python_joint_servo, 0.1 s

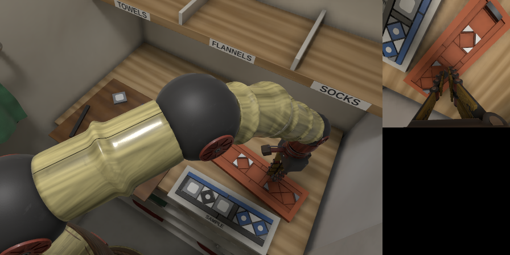R joints 31 46 26 61 1 48 25, 653 -369 53, 0 1 -100, 83 56 1, 11. Torso joints 263. Base. Camera 193 -290 845, 49 27 -83, 52 -85 3
arm.servo_j([0.540, 0.797, 0.451, 1.058, 0.015, 0.839, 0.429])
arm.gripper.move(0.011)
torso.move(0.263)
base.move(0.000, 0.000, 0.000)

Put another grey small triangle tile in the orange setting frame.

arm.servo_j([0.539, 0.798, 0.455, 1.059, 0.007, 0.826, 0.441])
arm.gripper.move(0.009)
